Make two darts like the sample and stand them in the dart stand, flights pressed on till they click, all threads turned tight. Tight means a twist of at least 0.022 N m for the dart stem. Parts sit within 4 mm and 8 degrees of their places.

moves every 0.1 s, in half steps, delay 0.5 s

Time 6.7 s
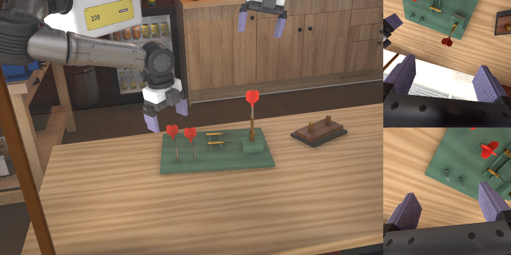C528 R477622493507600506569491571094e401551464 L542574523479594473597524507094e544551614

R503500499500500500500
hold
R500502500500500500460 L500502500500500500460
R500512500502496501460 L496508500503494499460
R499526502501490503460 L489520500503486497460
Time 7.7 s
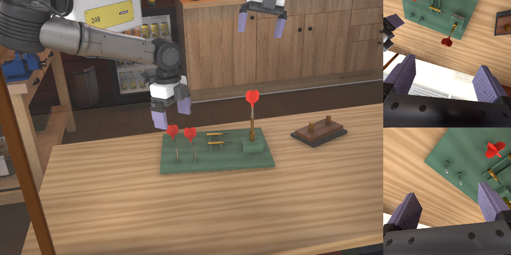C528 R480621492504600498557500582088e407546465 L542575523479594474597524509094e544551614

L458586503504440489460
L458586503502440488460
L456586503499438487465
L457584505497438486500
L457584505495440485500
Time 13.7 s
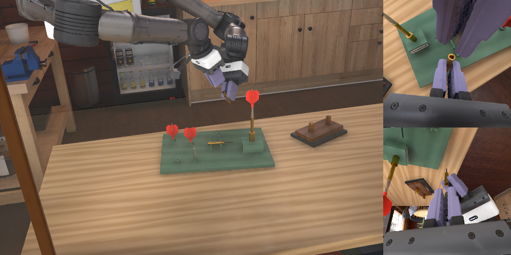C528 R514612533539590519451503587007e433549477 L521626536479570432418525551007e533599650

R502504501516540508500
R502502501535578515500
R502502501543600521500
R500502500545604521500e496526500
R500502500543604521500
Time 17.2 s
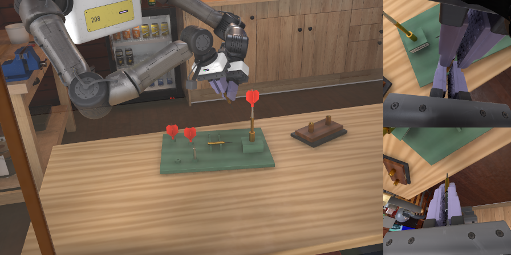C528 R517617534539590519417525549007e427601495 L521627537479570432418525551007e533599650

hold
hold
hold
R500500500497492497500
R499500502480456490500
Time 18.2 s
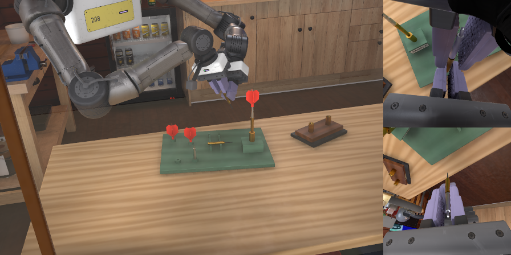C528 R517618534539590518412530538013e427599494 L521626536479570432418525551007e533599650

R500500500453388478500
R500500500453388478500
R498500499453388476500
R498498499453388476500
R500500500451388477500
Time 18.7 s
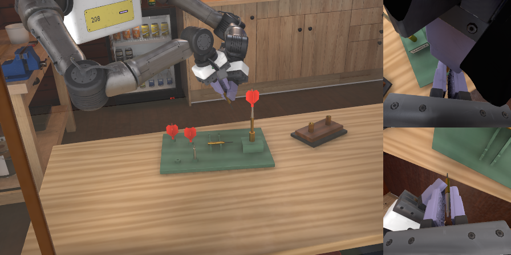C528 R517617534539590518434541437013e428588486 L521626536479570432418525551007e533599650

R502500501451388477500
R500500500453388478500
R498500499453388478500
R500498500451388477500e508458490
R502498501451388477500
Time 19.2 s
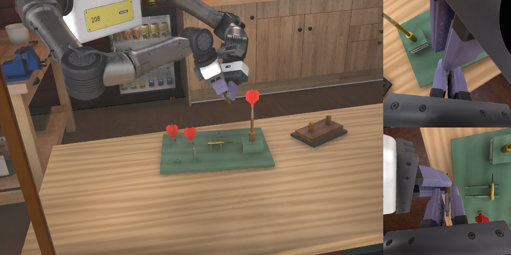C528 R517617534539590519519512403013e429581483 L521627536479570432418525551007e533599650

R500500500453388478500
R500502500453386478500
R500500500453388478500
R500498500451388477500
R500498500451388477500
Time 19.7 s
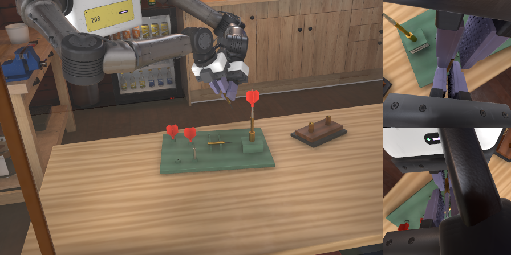C528 R517617534539590518591465478013e431569480 L521626536479570432418525551007e533599650

R500500500455394479494
R500500500471432487500
hold
R500500500498496499500
hold
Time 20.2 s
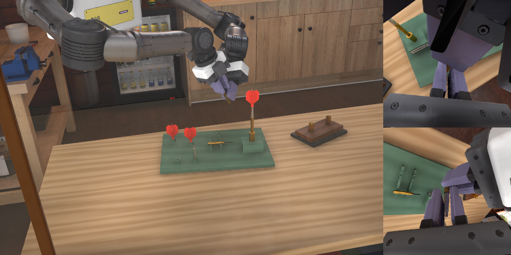C528 R517617534539590518560460569013e433562479 L521626536479570432418525551007e533599650

hold
hold
hold
R500500500520544510500e496506499
R500500500540590519500
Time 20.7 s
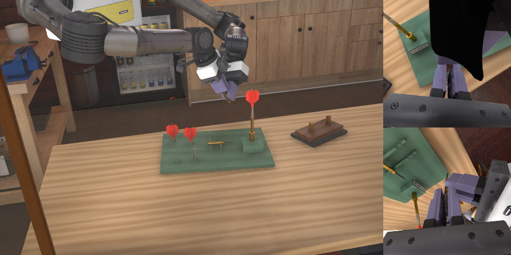C528 R517617534539590518524471593007e434558479 L521626536479570432418525551007e533599650

R500500500547612522500
R500500500547612522500
R500500500547612522500
R502500501549612523500
R502500501549612523500
R500500500547612522500
R500500500547612522500e493530506
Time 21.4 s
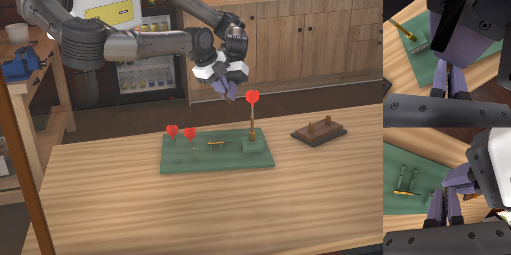C528 R517617534539590518574458552007e433562479 L521626536479570432418525551007e533599650

R500500500547612522500
R502500501547612522500
R502500501549612523500
R500500500549612523500
R500500500547612522500
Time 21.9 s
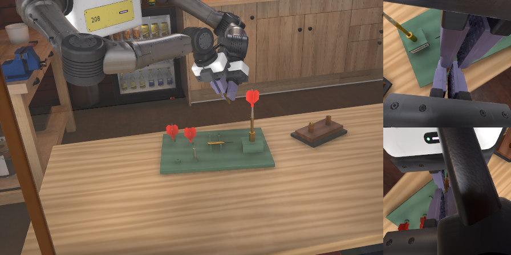C528 R517617534538590519577480440007e431573480 L521626536479570432418525551007e533599650

R500500500547614522500
R502500501547614522500
R502500501547612522500e495536518
R500498500547612522500
R500498500549612523500
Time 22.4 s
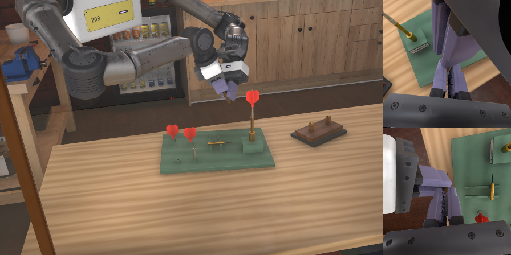C528 R517618534538590519499521402007e429580483 L521626536479570432418525551007e533599650

R500500500549612523500
R502500501547612522500
R500500500543604521507
R500500500529568513500
hold
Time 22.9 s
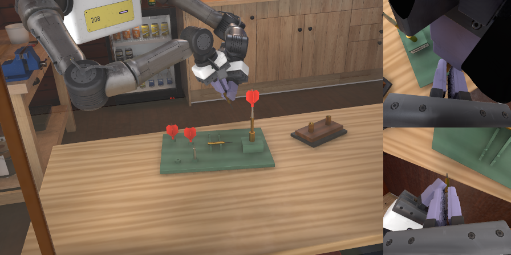C528 R517617534539590518417543465007e428590487 L521626536479570431418525551007e533599650

R501498498502504501500
hold
hold
R499502502496492499500
R499502502480456490500
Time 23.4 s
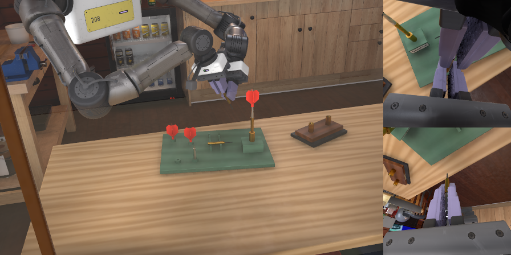C528 R517618534539590519417526549007e427601495 L521626536479570432418525551007e533599650

R500500500464414482500
R501498498455392479500
R500500500453388478500
R500500500451388477500
R500500500451388477500
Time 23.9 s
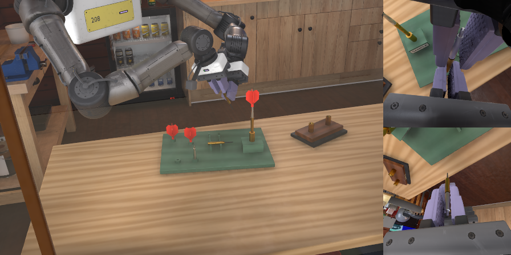C528 R517618534539590518415527545014e427600495 L521627536479570432418525551007e533599650

R500498500453388478500
R500500500453388478500
R500500500453388476500e505456481
R500500500453388478500
R500498500453388478500
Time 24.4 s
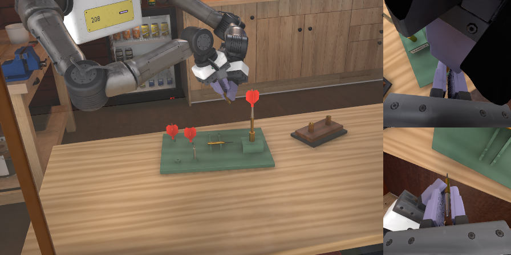C528 R517617534539590518434541437014e428589487 L521626536479570432418525551007e533599650

R500500500453388478500
R500500500452388475500
R500500500452388475500
R498500499453388478500
R500500500453388478500
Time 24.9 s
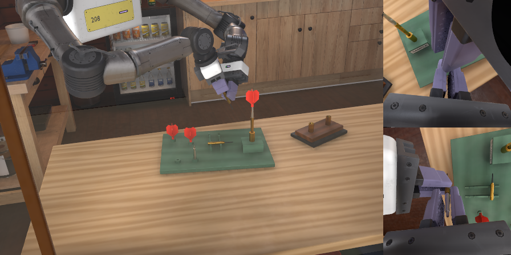C528 R517617534539590518519512402014e429580483 L521626536479570432418525551007e533599650

R500500500451388477500
R500500500451388477500
R500500500451388477500e508458495
R500498500453388478500
R500498500453386478500
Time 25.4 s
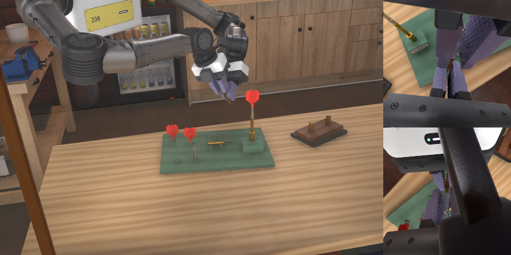C528 R517617534539590519591465478014e431569480 L521626536479570432418525551007e533599650

R500500500455394479493
R500500500471432487500
R500500500487474495500
R500500500498496499500
R500500500
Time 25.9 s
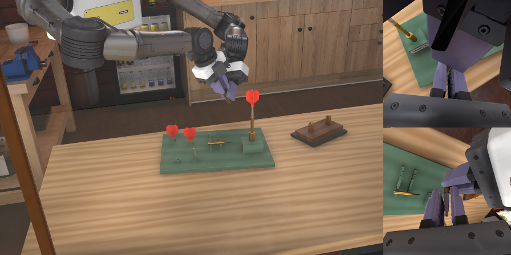C528 R517617534539590519552462576014e433559479 L521626536479570432418525551007e533599650

hold
hold
hold
R500500500518544509500
R500500500538590519500
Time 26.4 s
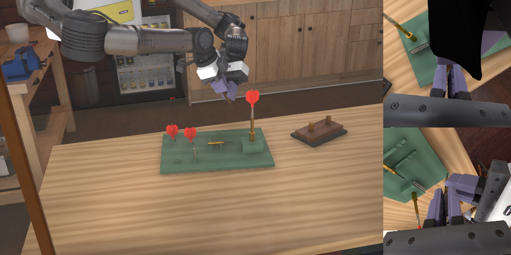C528 R517617534539590519524471593007e434557479 L521626536479570432418525551007e533599650

R500500500547612522500
R500500500549612523500
R500500500549612523500
R500500500547612522500e494530504
R500500500547612522500
R502500501547612522500
R500500500549612523500
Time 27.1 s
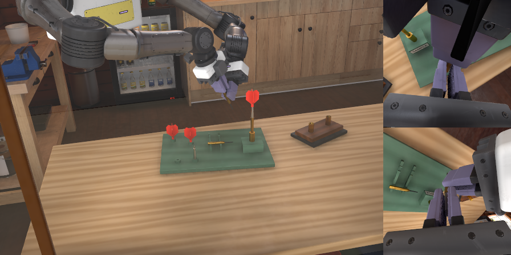C528 R517617534539590518574458552007e433564479 L521626536479570432418525551007e533599650

R500500500549612523500
R500500500547612522500
R502500501547612522500e493530508
R502498501547612522500
R500498500549614523500
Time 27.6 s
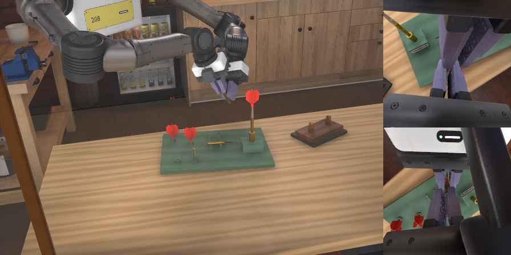C528 R517618534538591518582476449007e431572480 L521626536479570432418525551007e533599650

R500500500547614522500
R500500500547612522500
R502500501547612522500
R502500501549612523500
R500498500549612523500
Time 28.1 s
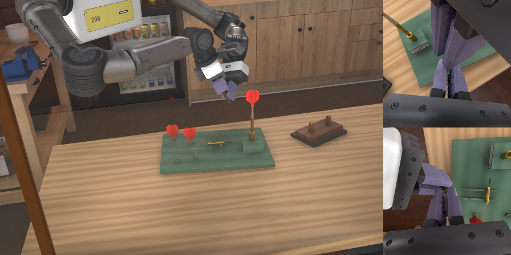C528 R517617534538590519509516402007e429579482 L521626536479570431418525551007e533599650

R500500500547612522500
R500500500547612522500
R500500500545604521506
R500500500529568513500
hold
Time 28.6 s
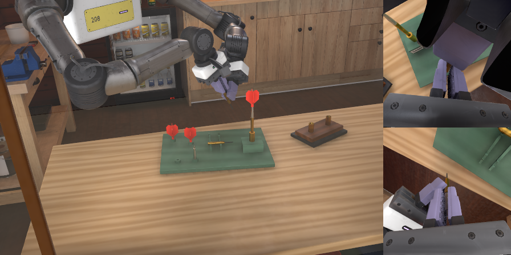C528 R517618534538590519416543465007e428593489 L521626536479570432418525551007e533599650

R501498498502504501500
R500500500498492499500
R500500500480456490500
R500500500462414481500
R500500500453392478500
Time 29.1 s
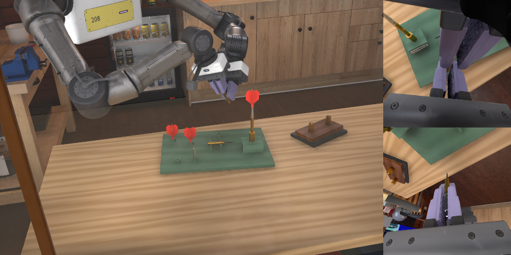C528 R517618534539590518417526549011e427601495 L521627536479570432418525551007e533599650

R500500500453388478500
R500500500453388478500
R500500500451388477500e506452472
R500500500451388477500
R500498500453388478500
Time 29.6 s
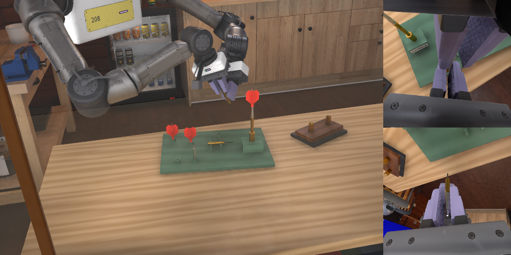C528 R517617534539590519408538508013e427595490 L521627536479570432418525551007e533599650

R500500500453388478500
R500500500453388478500
R498500499453388478500
R500500500451388477500
R500500500452386475500
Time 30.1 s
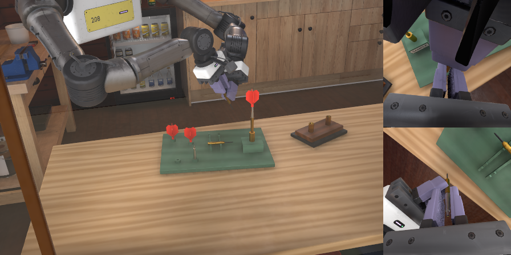C528 R517618534539590518450537422013e428586485 L521627536479570432418525551007e533599650

R500500500453386478500
R500500500453388478500
R500500500453388478500e509458493
R500500500453388478500
R500498500451388477500
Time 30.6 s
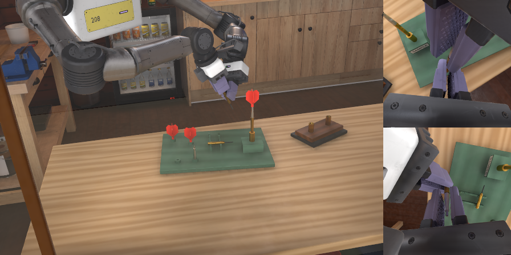C528 R517618534539590518556493417013e430574481 L521626536479570432418525551007e533599650

R499498502452388475500
R499500502453388478500
R501500498453388478500
R501500498455394479494
R498500499471432487500
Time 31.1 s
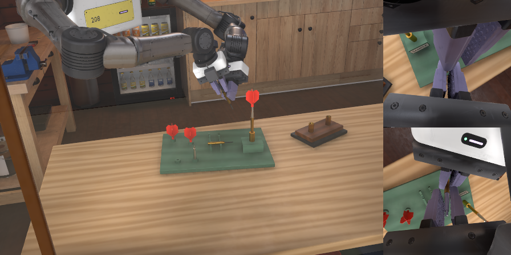C528 R517618533539590519591459511013e432564479 L521626536479570432418525551007e533599650

hold
R500500500498496499500
hold
hold
hold
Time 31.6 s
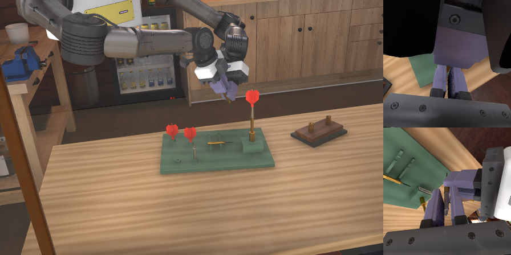C528 R517617534539590519528469591013e434557479 L521626536479570432418525551007e533599650

hold
R502502501520546510500
R502504501538590519500
R502506501547610522500e495530502
R504506501547612522500
R504506501549614523500
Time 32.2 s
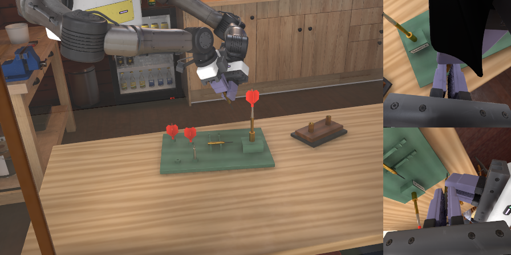C528 R517617534539590519524471593007e434557479 L521626536479570432418525551007e533599650

R503508503549614523500
R503506503549614523500
R502506501549612523500
R502504501549612523500
R502506501549614523500
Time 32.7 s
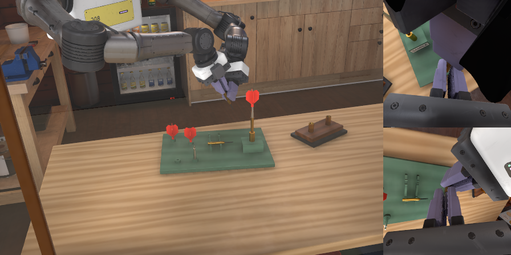C528 R517618534539590518584457533007e433563479 L521627536480570432417525551007e533599650

R503504503547614522500e496534511
R503504503547612522500
R504504501549612523500
R502506501549614523500
R502506501549614523500
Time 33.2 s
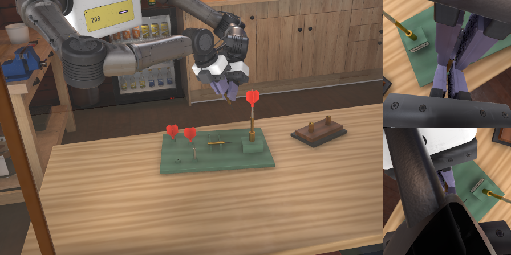C528 R517618534539590519564489424007e430575481 L521627536480570432417525551007e533599650

R501504503549614523500
R501504503549612523500
R501504503549612523500
R501504503549612523500
R502502501548614525500e500538528
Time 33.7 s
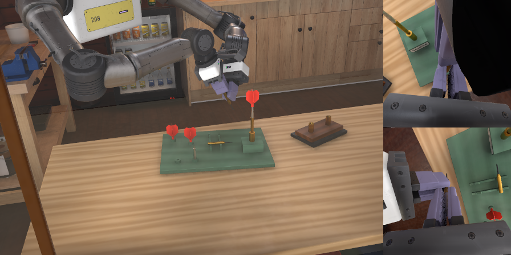C528 R517618534539590519478529407007e429582484 L521627537480570432417525551007e533599650

R501502503548614525500
R504502501545606521500
R501502503529568513500
hold
R502502501
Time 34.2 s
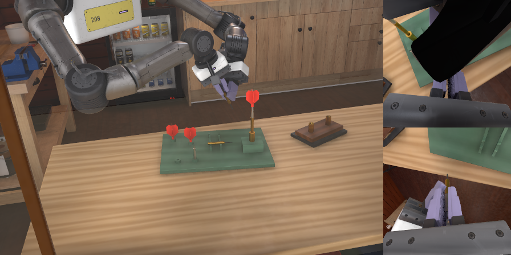C528 R517619534539590519408540497008e427595491 L521627537479570432418525551007e533599650

R502502501500500500500
R501502503500500500513
hold
hold
hold
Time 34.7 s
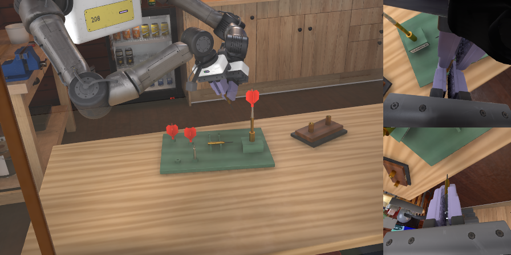C528 R517619534539590519417526549007e427601495 L521627536479570432418525551007e533599650

hold
hold
R500498500500500500516
R494488498
R489474494
R483456489
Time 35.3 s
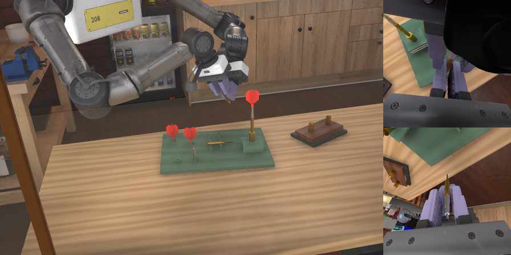C528 R517619534539590518417525549020e427601495 L521626536479570432418525551007e533599650

R473446486499502502500
R463454480498506510500
R455472472497510518500
R454494468495514524500
R456516470493514525500
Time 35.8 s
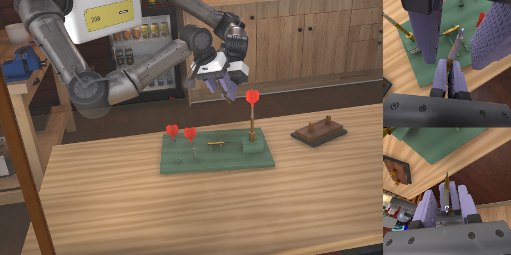C528 R515614533539590519417525550036e427599494 L521626536479570432418525551007e533599650

R454546470492516527500
R452572469491518529500
R453588467492518527500
R457592471491516524500
R464582476490512520500
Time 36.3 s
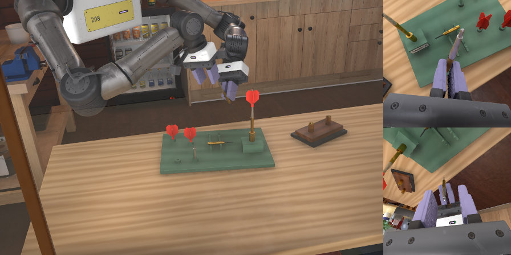C528 R505608527528595513418516556036e425596489 L521626536479570432418525551007e533599650

R472568483494510515500
R482548487496506509500
R488530491498504506500
R497512497
R500504500
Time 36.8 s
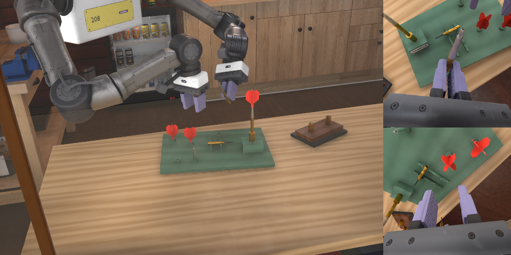C528 R493629518505600502426502567036e416601488 L521626536479570432418525551007e533599650

hold
hold
R499508502497500501500
R499520502
R499540502
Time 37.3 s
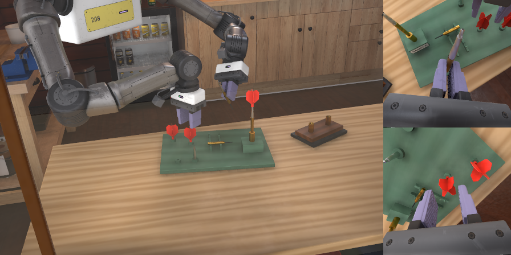C528 R490637517500600500428500570036e414603489 L521626536479570432418525551007e533599650

R500554500
R500556500
R500550500500500500497
R500538500
R500524500
R501510498
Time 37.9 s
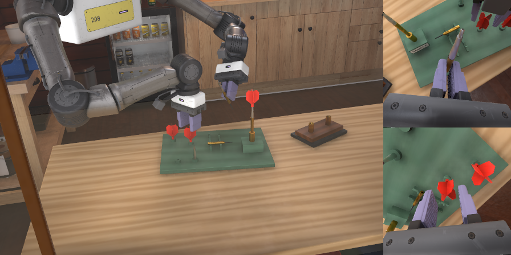C528 R490641517500600499428500570036e414604490 L521626536479570432418525551007e533599650

R501504498500500500497
hold
R500500500500500500497
hold
R500498500500500500497
